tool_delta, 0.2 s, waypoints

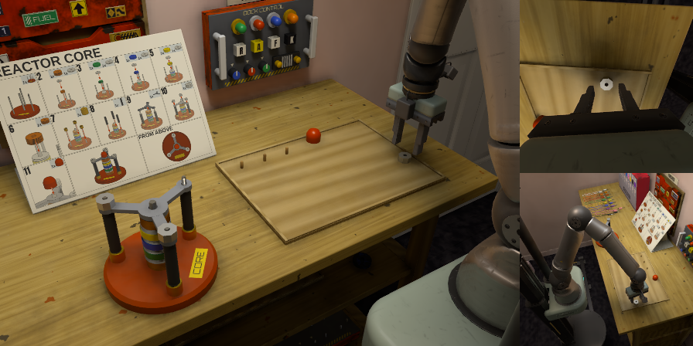R 321 568 916, 0 100 0, 62 0 -78, 44. Base. Camera 1479, 1 58 82, 100 -1 0

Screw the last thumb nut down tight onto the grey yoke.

R500500506 B500500500
